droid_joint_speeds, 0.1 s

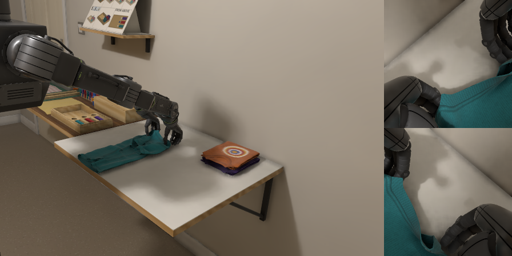R joints 65 -1 -86 17 81 -39 13, 671 -60 804, -19 13 -97, 97 15 -17, 27, tips 13 20 105, 17 59 105, 4 59 106, -10 59 103, -23 60 92. L joints 62 0 -73 21 66 -41 15, 667 58 803, -19 -12 -97, -97 16 17, 27, tips 13 -20 104, 17 -59 105, 3 -59 105, -10 -59 102, -23 -60 91. Torso joints 781. Base. Camera -248 -1037 1385, 69 63 -35, 69 -72 7

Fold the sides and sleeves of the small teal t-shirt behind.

[0.02, 0.09, -0.05, 0.18, -0.06, -0.02, 0.15, 0.68, 0.000, 0.000, 0.000, 0.000, 0.000, 0.000, 0.000, 0.000, 0.000, 0.000, 0.000, 0.000, 0.000, 0.000, 0.000, 0.00, 0.00, 0.00, 0.00, 0.00, 0.00, 0.00, 0.67, 0.000, 0.000, 0.000, 0.000, 0.000, 0.000, 0.000, 0.000, 0.000, 0.000, 0.000, 0.000, 0.000, 0.000, 0.000, 0.000, 0.000, 0.000, 0.00]
